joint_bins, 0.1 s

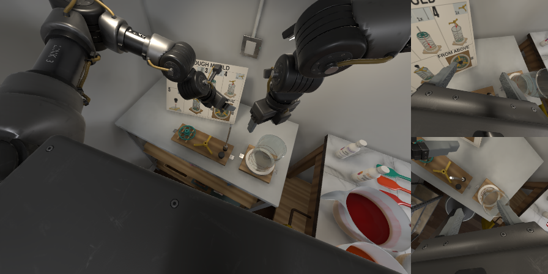R joints 115 7 -105 116 -69 9 -25, 449 -45 310, 13 2 -99, 68 -73 7, 77. L joints 98 34 -113 121 -40 -37 -46, 562 116 247, 59 -36 -73, -51 -86 2, 98. Torso joints 886. Base. Head 21 59. Camera 113 24 706, 48 19 -86, 36 -93 0

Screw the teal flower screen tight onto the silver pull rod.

126 118 126 115 130 134 111 122 120 144 126 135 145 124 104 204 128 128 128 128 128 128
